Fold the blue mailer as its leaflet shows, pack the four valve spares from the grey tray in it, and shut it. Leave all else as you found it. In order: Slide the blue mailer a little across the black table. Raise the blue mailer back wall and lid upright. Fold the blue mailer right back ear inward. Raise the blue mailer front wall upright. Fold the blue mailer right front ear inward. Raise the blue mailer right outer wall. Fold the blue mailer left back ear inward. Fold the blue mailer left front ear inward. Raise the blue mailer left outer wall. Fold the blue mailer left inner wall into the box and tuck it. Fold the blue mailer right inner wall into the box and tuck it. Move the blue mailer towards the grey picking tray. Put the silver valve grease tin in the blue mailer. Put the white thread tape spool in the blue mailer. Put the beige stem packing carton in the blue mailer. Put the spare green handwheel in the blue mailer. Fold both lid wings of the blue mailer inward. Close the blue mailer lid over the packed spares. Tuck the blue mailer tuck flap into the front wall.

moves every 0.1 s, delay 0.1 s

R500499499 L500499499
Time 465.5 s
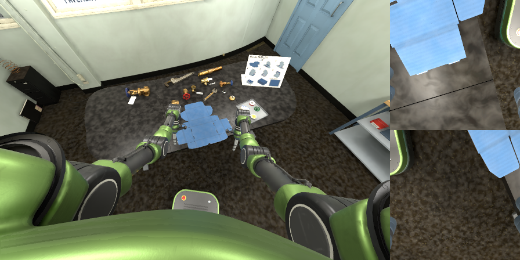C560 R576720358500600500513500599126t500425646i512574647m488574647e566634295 L467722371500600500487500401126t500575645i512426647m488426647e457634308

R497498500497493501500 L502498499498494501500
R494497501493482501500 L506497500494484501500
R491496502496474501500 L507496500495478501500
R490496501503473500500 L507496500501476500500
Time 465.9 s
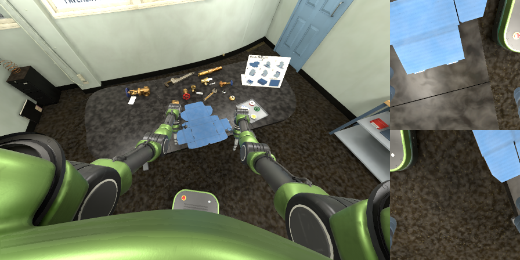C560 R574720359499600496498504600126t500425646i512574647m488574647e565630300 L468721371499600496500496400126t500575645i512426647m488426647e457631313

R491497499510474500500 L506496498508478500500
R492496496515475500500 L506496496512479500500
R492494496512474500500 L507493495510478500500
R490491498505471500500 L509491496503475499500
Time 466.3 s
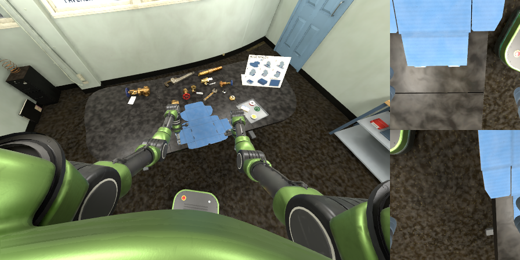C560 R572719359499600507470493595126t500425646i512574647m488574647e562639288 L470720371499600505524505403126t500575645i512426647m488426647e456638303

R487489502499468498500 L511488499498474498500
R485487504495467497500 L512486502495473498500
R483485504494467497500 L513484501495473498500
R483483503494468497500 L514482500497472498500
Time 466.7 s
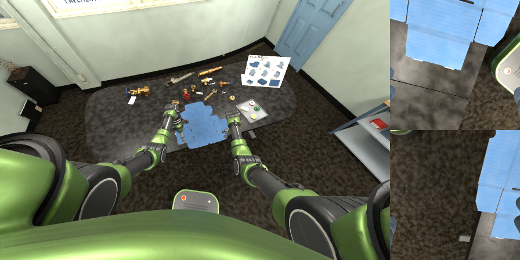C560 R567715360498600504438496579126t500425646i512574647m488574647e558640287 L474717371499600502551502414126t500575645i512426647m488426647e455639302

R483482500496468497500 L514480498498471499500
R483481500498466498500 L514480497499470499500
R483481500499465499500 L514479498500469499500
R483481502499464500500 L515480498500469500500
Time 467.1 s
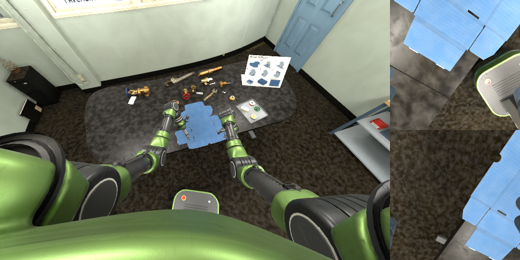C560 R562710361500600500414500551126t500425646i512574647m488574647e554641284 L478711371500600500576500435126t500575645i512426647m488426647e454642297

R483482502499464500500 L515480500500469500500
R484482503500464500500 L515481499500469500500
R484482502500464500500 L514481499500469499500
R484482502501464500500 L514481498500469499500
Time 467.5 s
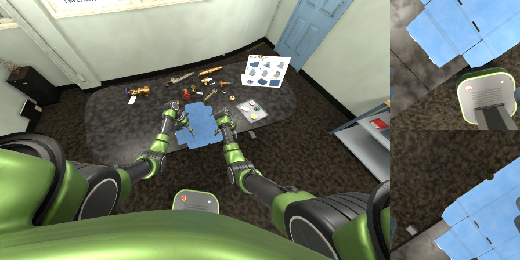C560 R556704362500600500401500514126t500425646i512574647m488574647e552644279 L483705371499600500594500465126t500575645i512426647m488426647e454644291

R487485500500470499500 L512484499500475499500
R492490500 L508489499500484499500
hold
R499498500500497500500 L501498499
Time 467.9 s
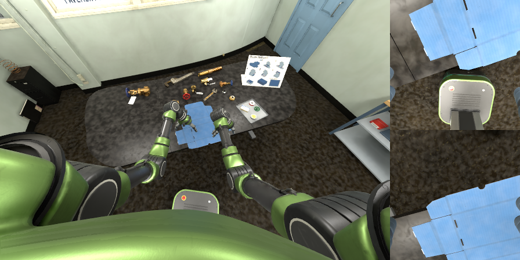C559 R553701363501600500401501488126t500425646i512574647m488574647e551645276 L486701372500600500599500486126t500575645i512426647m488426647e455646289

hold
hold
hold
hold
R500499498
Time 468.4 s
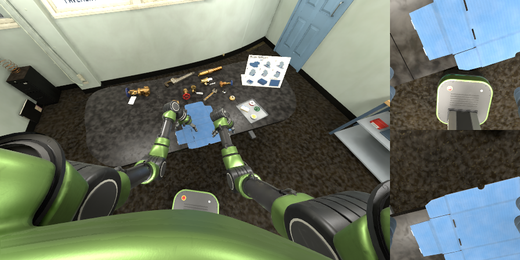C560 R553701363500600500401500487126t500425646i512574647m488574647e551645275 L486701371501600500599499487126t500575645i512426647m488426647e454646288

R500499498 L500499498
R500499498
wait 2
B500499501
B503494506
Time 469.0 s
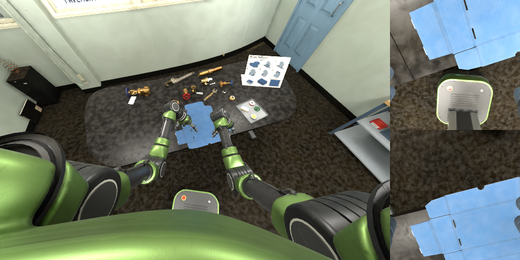C560 R553700362500600500401500487126t500425646i512574647m488574647e551645275 L486701371501600500599499487126t500575645i512426647m488426647e454646288

L500499499 B509485514
L501499500500500501500 B515474524
B520465532
B524457539
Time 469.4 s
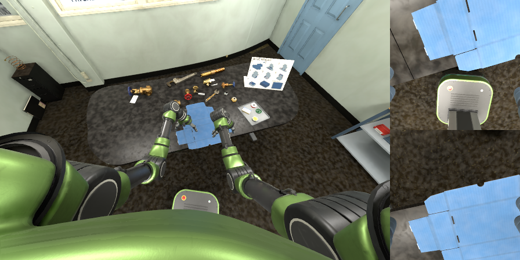C559 R555700363501600500401501487126t500425646i512574647m488574647e556645278 L487700372501600500599499487126t500575645i512426647m488426647e459646290

B528451545
B531447550
B532446552
B532445553
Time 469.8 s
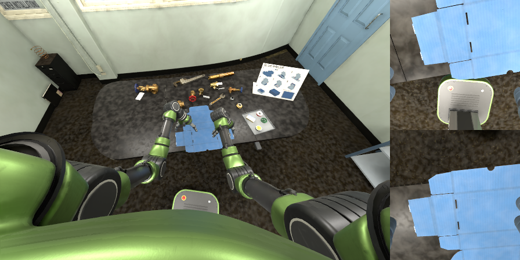C559 R553700363500600500401500487126t500425646i512574647m488574647e553645278 L486700372500600500599500487126t500575645i512426647m488426647e456646289

B532446552
B530449549
B527455543
B522461537
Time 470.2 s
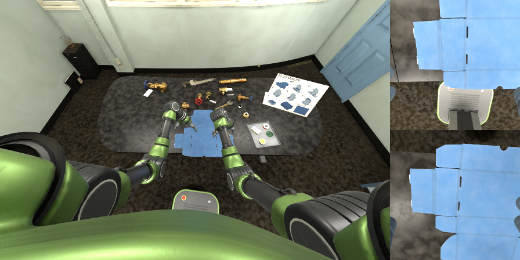C560 R553701362500600499401500487126t500425646i512574647m488574647e552645277 L485700371500600500599500487126t500575645i512426647m488426647e455646288

L498499498 B518469529
B512478521
B507488512
hold
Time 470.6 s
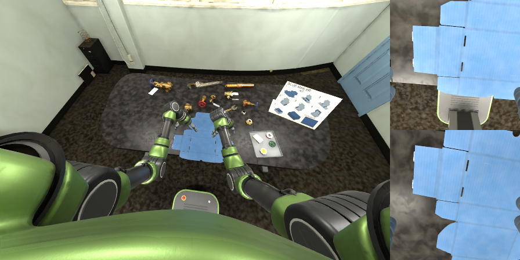C560 R552701362500600499401500487126t500425646i512574647m488574647e550645274 L485700371500600500599500487126t500575645i512426647m488426647e453646287

hold
hold
hold
hold
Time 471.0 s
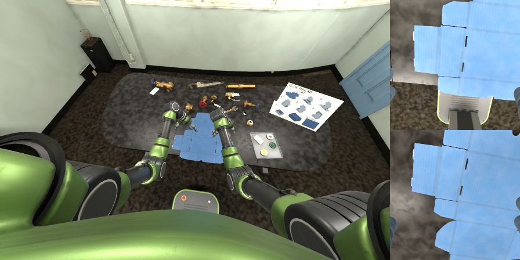C559 R553700362501600500401501487126t500425646i512574647m488574647e552645275 L486700371500600500599500487126t500575645i512426647m488426647e455646288

hold
hold
hold
hold
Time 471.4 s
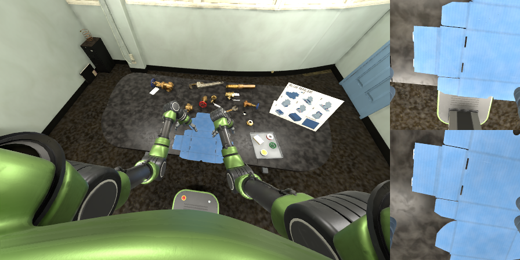C560 R553701362500600499401500487126t500425646i512574647m488574647e551645275 L486700371500600500599500487126t500575645i512426647m488426647e454646288

hold
R500502499e500502502 L500502499e500502502
R501508499e500508502 L500508499e500508502
R501516500e500516502 L501516500e500516502
